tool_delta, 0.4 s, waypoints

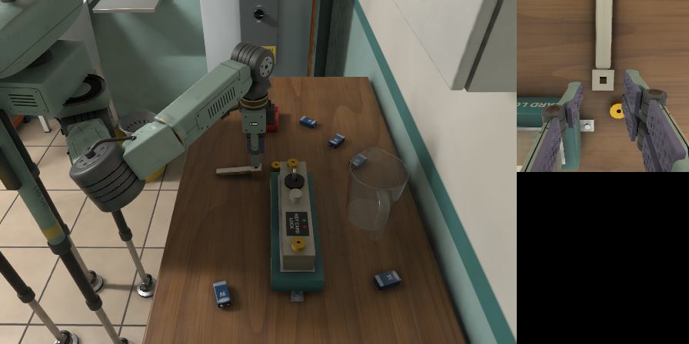R -17 630 744, 0 100 0, 2 0 100, 40. Base. Camera 702, -1 68 73, 100 2 0

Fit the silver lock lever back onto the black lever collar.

R498500544500487500500
